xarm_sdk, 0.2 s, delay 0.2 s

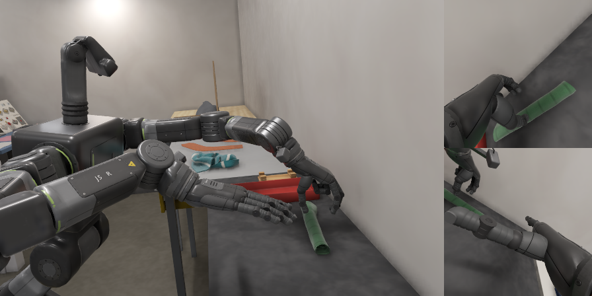R 503 -263 942, 30 1 -95, 95 1 30, 96, tips 122 2 29, 26 144 97, 5 145 109, -17 138 105, -40 123 85. L 673 -9 882, 0 0 -100, -100 0 0, 52, tips 15 -13 124, 24 -80 125, 7 -80 125, -10 -41 66, -22 -39 60. Base. Camera 571 -887 1269, -15 96 -24, 99 13 -9
right.set_servo_cartesian([503.3, -262.9, 941.7, 162.3, -0.2, 90.5])
right.set_gripper_position(850)
right.move_thumb(122.0, 1.8, 29.4)
right.move_index(26.4, 143.8, 97.0)
right.move_middle(4.6, 145.3, 109.2)
right.move_ring(-16.7, 137.5, 104.8)
right.move_little(-39.8, 122.7, 85.0)
left.set_servo_cartesian([673.0, -8.8, 882.3, -179.9, 0.2, -90.2])
left.set_gripper_position(461)
left.move_thumb(15.0, -13.1, 124.1)
left.move_index(23.9, -80.2, 125.4)
left.move_middle(6.6, -80.1, 124.9)
left.move_ring(-9.6, -40.6, 65.7)
left.move_little(-21.5, -39.3, 59.6)
base.move(0.0, 0.0, 0.0)

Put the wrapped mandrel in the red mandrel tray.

right.set_servo_cartesian([503.3, -261.2, 942.0, 162.3, -0.2, 90.5])
right.move_thumb(122.0, 1.7, 29.2)
right.move_index(26.4, 143.8, 97.2)
right.move_middle(4.6, 145.1, 109.3)
right.move_ring(-16.8, 137.4, 104.9)
right.move_little(-39.9, 122.6, 85.1)
left.set_servo_cartesian([668.1, -6.4, 882.7, -179.9, 0.3, -89.2])
left.set_gripper_position(458)
left.move_thumb(15.0, -12.9, 124.1)
left.move_index(23.9, -79.9, 125.4)
left.move_ring(-9.6, -40.6, 65.8)
left.move_little(-20.9, -39.5, 58.9)
base.move(0.0, 0.1, 0.0)
